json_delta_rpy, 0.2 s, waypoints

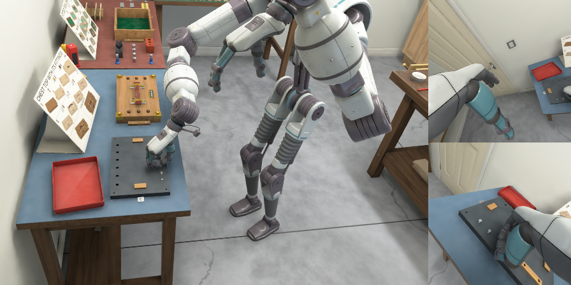R 702 83 826, 0 0 -100, 100 1 0, 0, tips 24 46 133, 27 68 135, 9 54 90. L 646 427 1414, 0 0 -100, -100 0 0, 119, tips 21 14 152, 30 -130 154, 6 -130 154. Base. Camera 1180 1110 1906, -45 -63 -64, -86 51 10

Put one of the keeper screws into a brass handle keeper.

{"right": {"position": {"x": 0.1, "y": 0.1, "z": 1.1}, "thumb": {"thumb_x": 0.8, "thumb_y": 5.5, "thumb_z": -2.9}, "index": {"index_x": 0.8, "index_y": -4.9, "index_z": -2.8}, "middle": {"middle_x": 0.0, "middle_y": 0.0, "middle_z": -3.9}}, "left": {"position": {"x": -0.1, "y": 0.0, "z": 0.2}}}
